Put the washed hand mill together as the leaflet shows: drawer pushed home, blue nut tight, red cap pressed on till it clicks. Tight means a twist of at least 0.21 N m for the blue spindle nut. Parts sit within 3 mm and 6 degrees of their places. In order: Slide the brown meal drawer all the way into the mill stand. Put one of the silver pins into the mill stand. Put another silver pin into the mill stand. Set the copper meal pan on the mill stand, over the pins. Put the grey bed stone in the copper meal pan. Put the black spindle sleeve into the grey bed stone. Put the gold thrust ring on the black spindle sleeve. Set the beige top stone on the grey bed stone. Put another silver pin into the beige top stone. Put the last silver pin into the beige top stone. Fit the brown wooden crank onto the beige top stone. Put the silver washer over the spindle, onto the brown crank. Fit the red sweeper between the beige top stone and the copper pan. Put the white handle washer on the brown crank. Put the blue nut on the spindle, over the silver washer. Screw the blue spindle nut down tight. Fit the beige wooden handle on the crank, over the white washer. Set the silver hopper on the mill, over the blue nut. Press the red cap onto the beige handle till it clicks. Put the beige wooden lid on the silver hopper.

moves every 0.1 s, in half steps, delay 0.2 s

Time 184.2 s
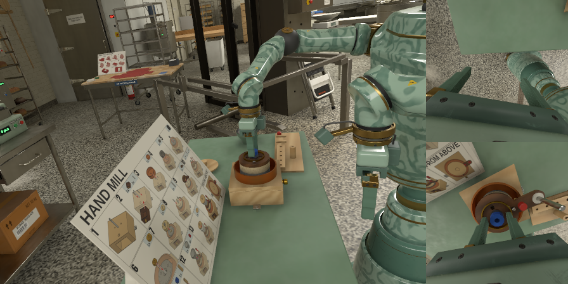C525 R516613463499600499522501598040e558538520 L564599371500600500540500592108e613541318

hold
R500500502
hold
hold
R502498500500500500477
hold
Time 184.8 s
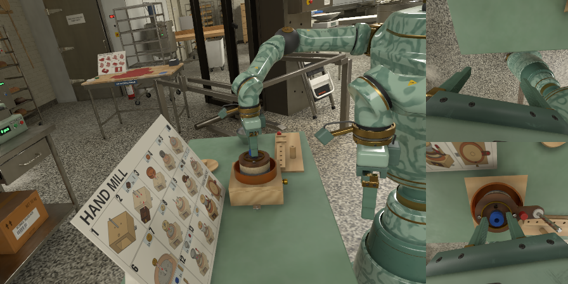C525 R516613463500600499493501600040e558538520 L564599371500600500540500592108e613541318

hold
hold
R500498500500508500500
R500498500500544500500
R500498500500582500500
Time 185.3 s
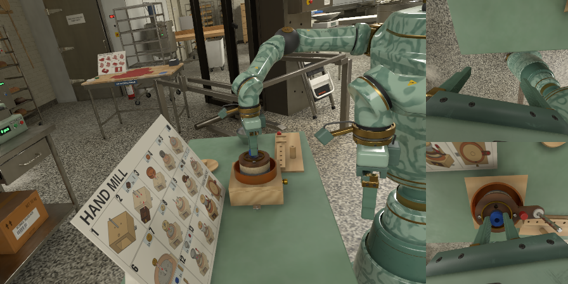C525 R516613463500600499493501600027e558538520 L564599371500600500540500592108e613541318

R500498500500604500500
R500500500500608500500
R500500500500610498500
R500500502500608498500
R500500502500608500500
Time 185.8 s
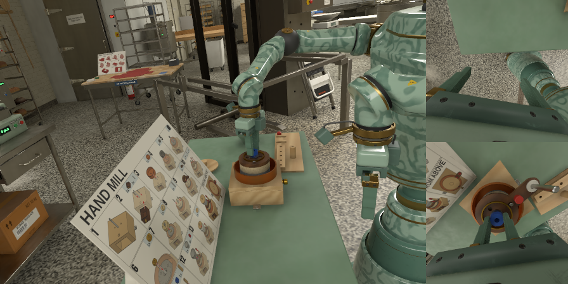C525 R516613463499600500566501575027e558538520 L564599371500600500540500592108e613541318

R500500500500608500500e500514506
R500500500500608500500
R500500500500610500500
R500500500500610500500
R500500500500608500500
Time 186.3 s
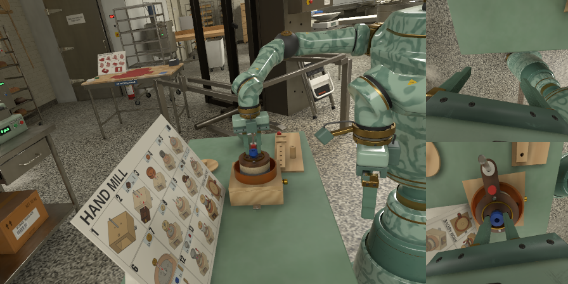C525 R516613463500600500599500487027e557541521 L564599371500600500540500592108e613541318

R500500500500608500500
R500500500500610500500
R500500500500608500500
R500500500500608500500
R500500500500608500500
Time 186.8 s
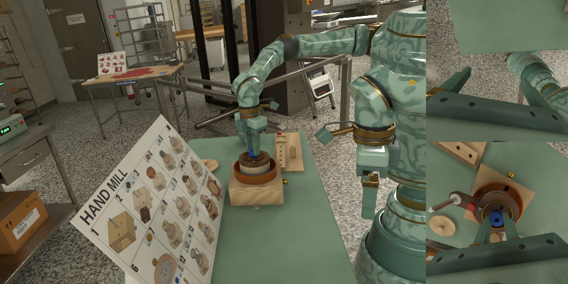C525 R516613463500600500544500410027e557543521 L564599371500600500540500592108e613541318

R500500500500608500500
R500500500500608500500
R500500500500608500500
R500500500500608500500
R500500500500610500500
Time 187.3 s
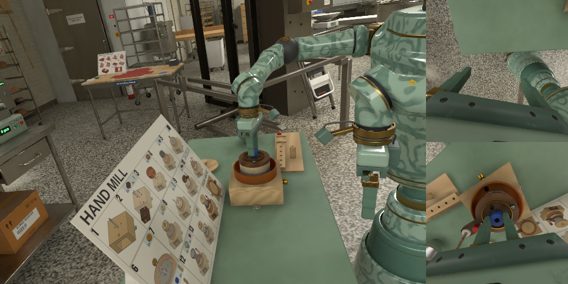C525 R516613463500600500450500413027e557546522 L564599371500600500540500592108e613541318

R500500500500610500500
R500500500500608500500
R500500500500608500500
R500500500500610500500
R500500500500608500500
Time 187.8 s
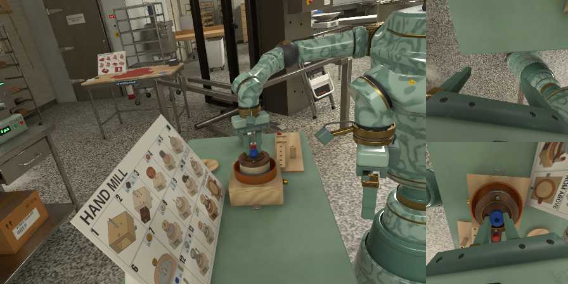C525 R516613463500600500400500493027e557549523 L564599371500600500540500592108e613541318

R500500500500602500500
R500500500500564500500
R500498500500526500500
hold
hold
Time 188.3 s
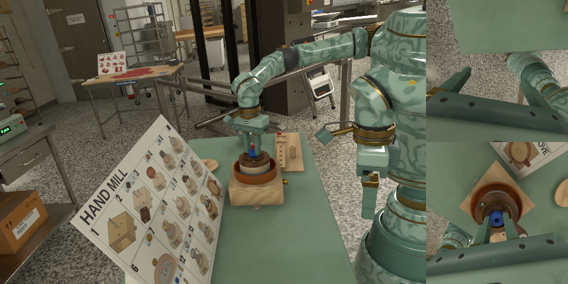C525 R516613463500600500424500565027e558553523 L564599371500600500540500592108e613541318

R500498500500500500513
hold
hold
R502500500
R502500500500492500500
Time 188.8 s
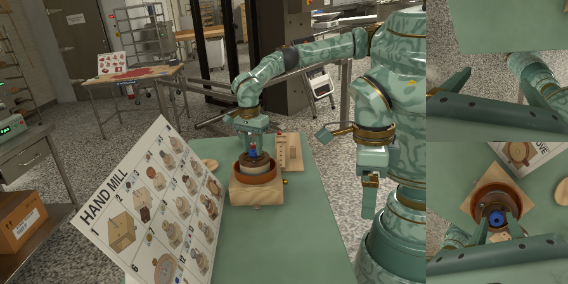C525 R516613463500600500425500566040e558553523 L564599371500600500540500592108e613541318

R502500500500456500500
R500500500500416500500
R502498500500396500500
R502498502500392500500
R502498502500392500500
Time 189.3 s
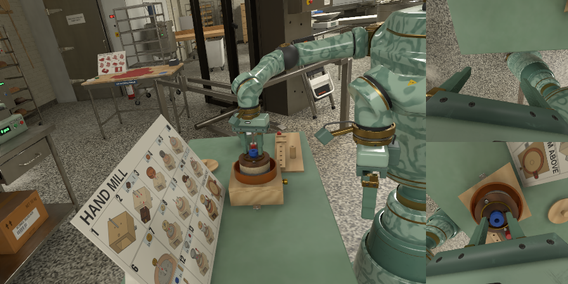C525 R516613463500600500405500531040e558552523 L564599371500600500540500592108e613541318

R500498500500392500500
R500500500500392500500
R500500500500392500500
R502500500500390500500
R502498500500390500500
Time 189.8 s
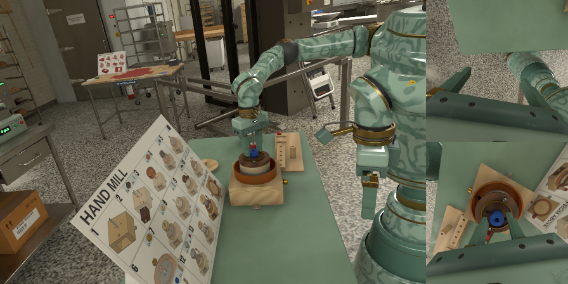C525 R516613463500600500421500439040e557547522 L564599371500600500540500592108e613541318

R500498500498392500500
R500498500498392500500
R500498500500392500500
R502498500500392500500
R502500500500392500500
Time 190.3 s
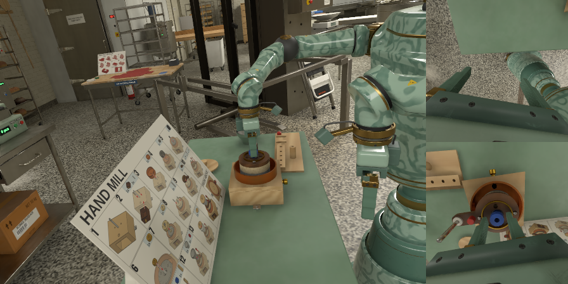C525 R516613463500600499507499400040e557544522 L564599371500600500540500592108e613541318

R502500502500392500500
R500498502500390500500
R500498500500392500500
R500500500498392500500
R500500500498392500500
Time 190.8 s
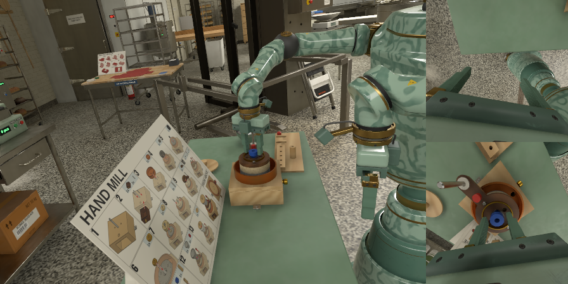C525 R516613463500600500587500451040e557541521 L564599371500600500540500592108e613541318

R500498502500390500500
R502498500500392500500
R502498500500392500500
R502500500500390500500
R500500500500390500500
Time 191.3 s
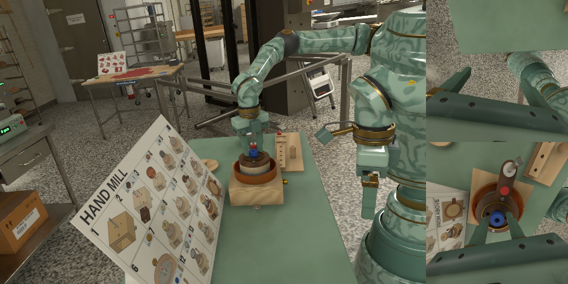C525 R516613463500600499590500545040e558539520 L564599371500600500540500592108e613541318

R500498500500392500500
R500498500500392500500
R502498500500398500500
R502500500500436500500
R500500500500474500500
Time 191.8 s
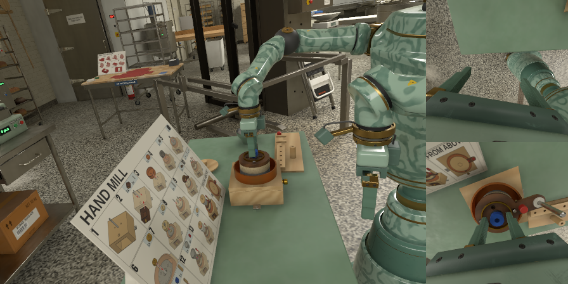C525 R516613463500600500504500600040e558538519 L564599371500600500540500592108e613541318

hold
hold
R502498502500502500480
hold
hold
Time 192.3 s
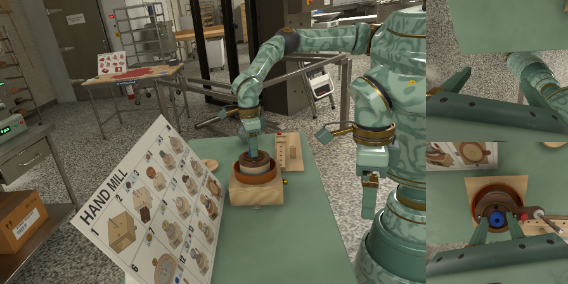C525 R516613463500600500493500600040e558538519 L564599371500600500540500592108e613541318

hold
R500498500500508500500
R500498500500544500500
R500498500500582500500
R500498500500602500500
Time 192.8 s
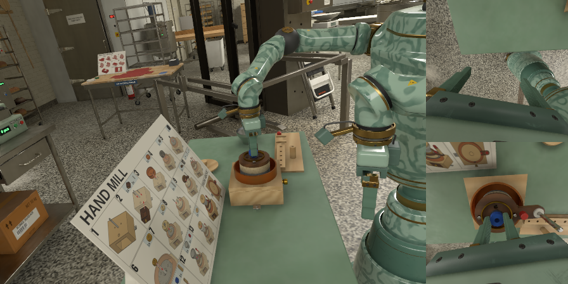C525 R516613463500600500506500600027e558538519 L564599371500600500540500592108e613541318

R500498500500608500500
R500498500500610500500
R500498500500608500500e498514504
R500498500500608500500
R500498500500608500500
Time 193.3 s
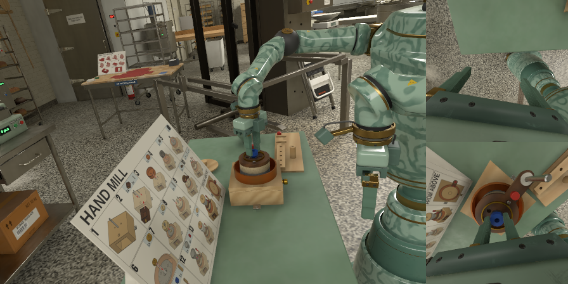C525 R516613463500600500579500561027e558539520 L564599371500600500540500592108e613541318

R500498500500608500500
R500498500500608500500
R500498500500608500500
R500498500500608500500
R500498500500608500500
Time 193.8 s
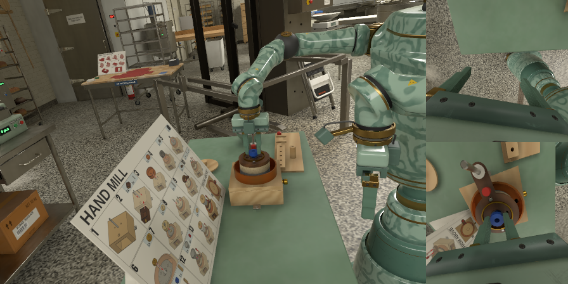C525 R516613463500600500595500469027e557542521 L564599371500600500540500592108e613541318

R500498500500608500500
R500498500500608500500
R500498500500608500500
R500498500500608500500
R500498500500608500500
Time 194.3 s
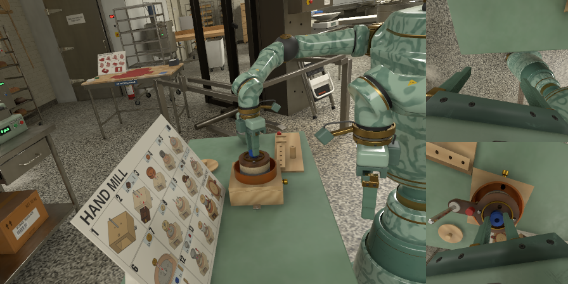C525 R516613463500600500518500402027e557544522 L564599371500600500540500592108e613541318

R500498500500608500500
R500498500500608500500
R500498500500608500500
R500498500500608500500
R500498500500608500500
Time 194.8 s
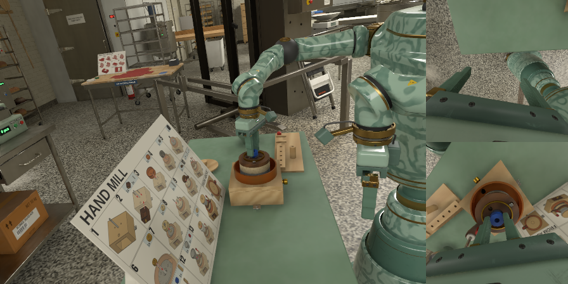C525 R516614463500600500436499424027e557547522 L564599371500600500540500592108e613541318

R500498500500608500500
R500498500500608500500
R500498500500608500500
R500498500500610500500
R500500500500604500500
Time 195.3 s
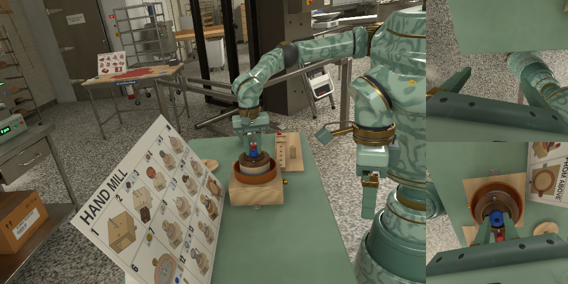C525 R516614463500600500400500510027e557550523 L564599371500600500540500592108e613541318

R500500500498568500500
R500500500498530500500
R502500502500508500500
hold
R502500502500502500512
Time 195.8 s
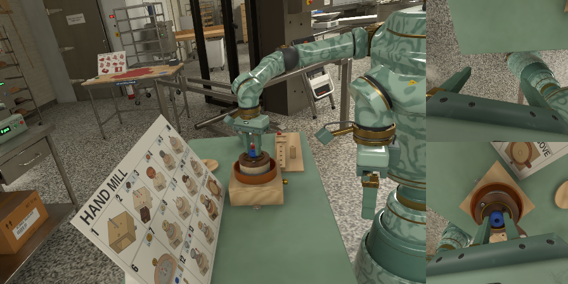C525 R516614463500600499422500563028e558553523 L564599371500600500540500592108e613541318

hold
hold
R500498500
hold
hold
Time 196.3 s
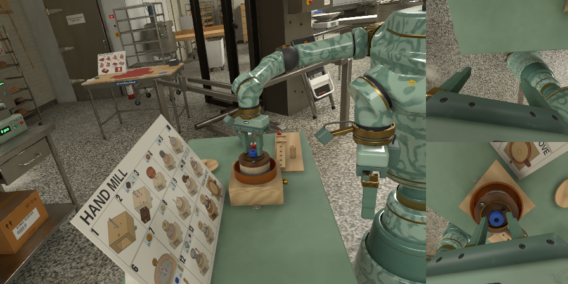C525 R516614464500600499423500564040e558553523 L564599371500600500540500592108e613541318

hold
R502476500
R506456506500496500497
R527456529500486500500
R552478556500474500500
R565508575500466500500
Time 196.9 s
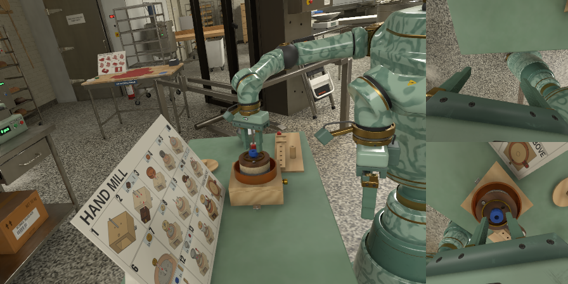C525 R516609464499600499422500563037e558550524 L564599371500600500540500592108e613541318

R572532581502464498500
R576546581502462498500
R575548579500462498500
R574548581500462498500
R576550583500462498500
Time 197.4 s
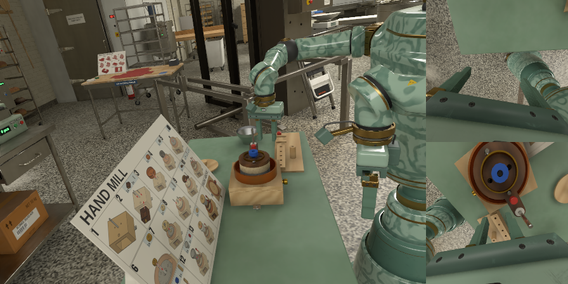C525 R534613483499600500406499535037e567551551 L564599371500600500540500592108e613541318

R574548581502464498500
R571546575502466498500
R561538563500470500500
R546528550500476500500
R529518533500484498500
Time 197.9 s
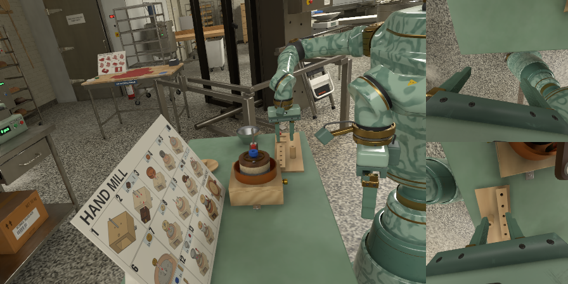C525 R551625502499600500400499506037e579555568 L564599371500600500540500592108e613541318

R517510517502492498500
R506504508
hold
R502500502500500500500
hold
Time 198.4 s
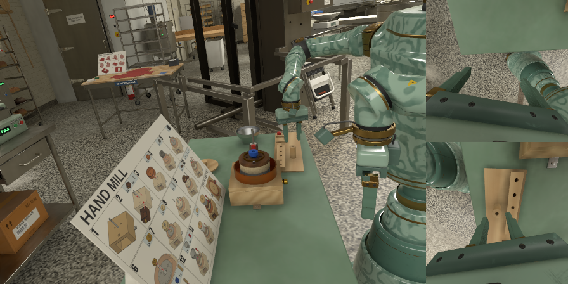C525 R558629510500600500400500493037e586555574 L564599371500600500540500592108e613541318

hold
hold
R500514498
R500532498
R502546500
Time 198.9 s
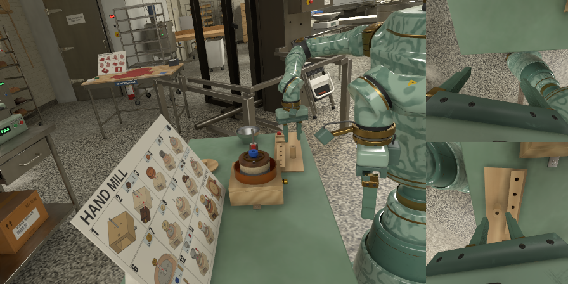C525 R558629510500600500400500493037e586555574 L564599371500600500540500592108e613541318

R502546500
R502538500
R500524500
R500512500
hold
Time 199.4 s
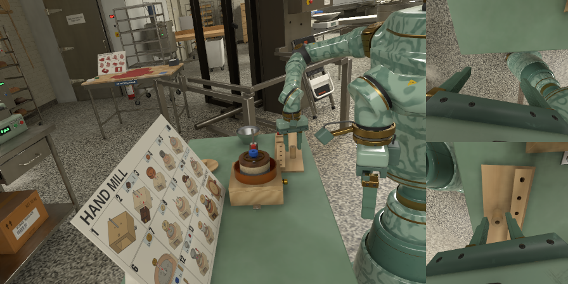C525 R558640510500600500400500493037e586561573 L564599371500600500540500592108e613541318

hold
R500498500498500502475
hold
R502498500500500500500
hold
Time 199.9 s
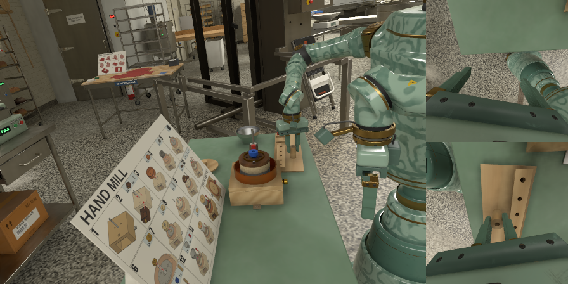C525 R558641510499600500400499493022e586562573 L564599371500600500540500592108e613541318

R500500500
hold
hold
hold
R500476500
R498450498500498500500
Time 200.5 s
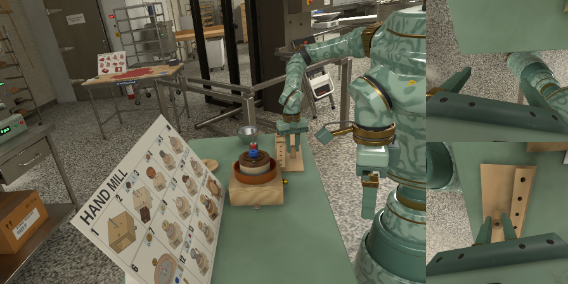C525 R558641510499600500400499493022e586562573 L564599371500600500540500592108e613541318

R488422493500496500500
R473406485500494500500
R453402474500488500500e467446477
R438408463500484498500
R428418457502482498500
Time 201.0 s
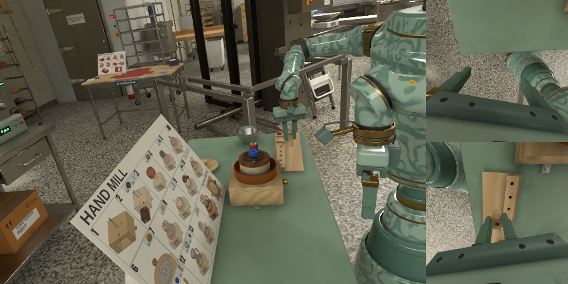C525 R554624508499600499401499490022e585555573 L564599371500600500540500592108e613541318

R424422455500482500500
R424424455500480502500
R424426455500480502500
R424426455500482502500
R426428455500482500500
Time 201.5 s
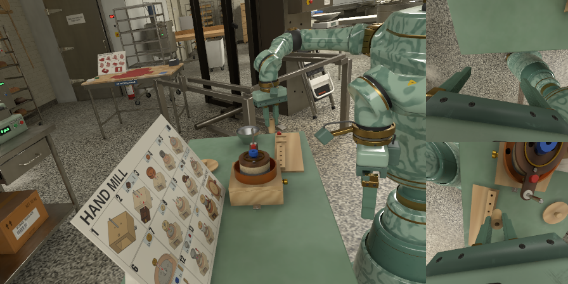C525 R535603497500600500404500473022e573543561 L564599371500600500540500592108e613541318

R438442463500484502500
R453462472500488502500
R473486485500494502500
R490504494
hold
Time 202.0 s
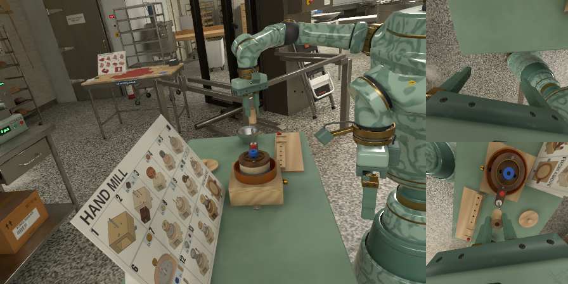C525 R519589487500600500409500460022e564533544 L564599371500600500540500592108e613541318

hold
hold
hold
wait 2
R502512500
R502522500498500500500
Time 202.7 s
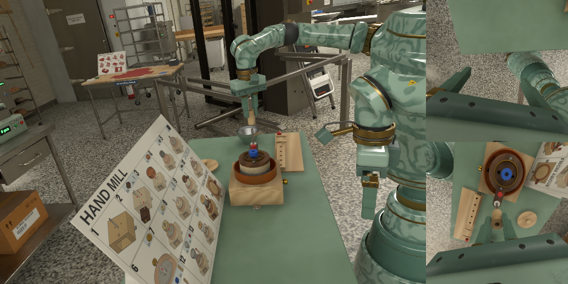C525 R519590487500600500408499460022e564534544 L564599371500600500540500592108e613541318

R502524500
R500516502
R502514500
R502512500
R502508500
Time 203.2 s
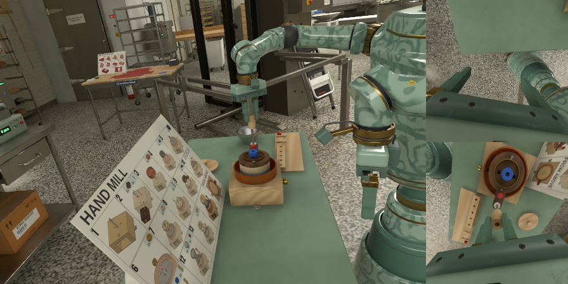C525 R519594487500600499408499460022e564536544 L564599371500600500540500592108e613541318

hold
hold
hold
R500514500
R502532500
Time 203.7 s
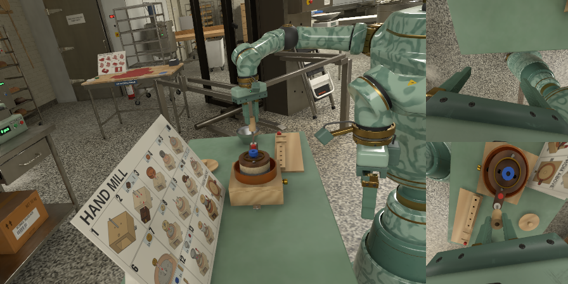C525 R519596487499600499408499460022e564537544 L564599371500600500540500592108e613541318

R502550500
R502556500
R502546500
R502530500
hold
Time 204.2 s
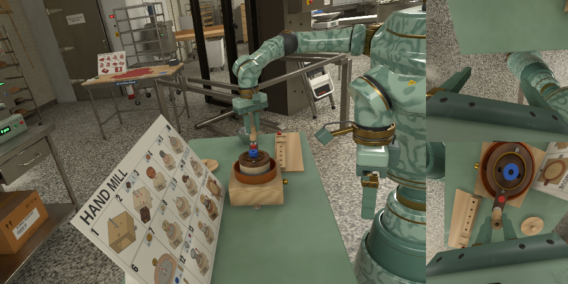C525 R519606487500600499408499460022e563543544 L564599371500600500540500592108e613541318

R502504502
hold
hold
R502502500500500500516
hold
hold
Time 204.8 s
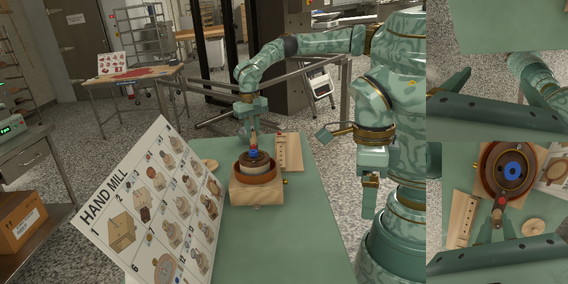C525 R519609487499600499408499460026e563545544 L564599371500600500540500592108e613541318

hold
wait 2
R500476502
R500450502
R500418506500498500500
R499406516500494500481
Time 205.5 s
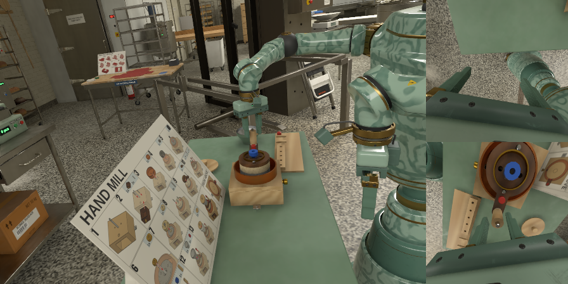C525 R519606487499600499408499460038e563544544 L564599371500600500540500592108e613541318

R496428548500484500500
R493472580502474500500
R492518600502470498500
R492550600500470498500
R492564596500470500500
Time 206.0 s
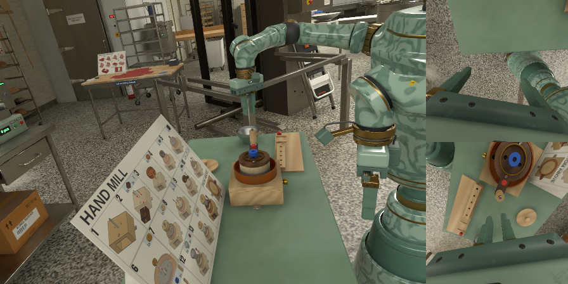C525 R518591499499600499415499448019e567534550 L564599371500600500540500592108e613541318

R492566596502470500500
R492566596502470500500
R492566596500470502500
R492566598500470502500
R494564596500470500500
